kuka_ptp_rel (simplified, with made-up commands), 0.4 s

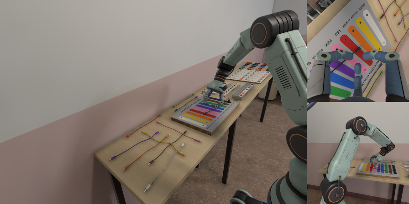R joints 40 19 98 38 75 -75, 408 -182 69, 11 52 -85, 94 22 26, 25, tips 0 -21 133, 18 10 133, -18 10 133. Torso joints 87. Base. Camera 53 584 495, 66 -62 -42, -72 -69 -9

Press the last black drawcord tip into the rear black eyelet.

PTP_REL {A1 -2.54, A2 0.46, A3 2.79, A4 1.29, A5 -3.93, A6 -0.28}
GRIP(8.2)
SET_thumb({thumb_x 0.0, thumb_y 8.5, thumb_z -5.1})
SET_index({index_x -10.1, index_y -6.4, index_z -7.0})
SET_middle({middle_x 10.6, middle_y -5.7, middle_z -6.8})
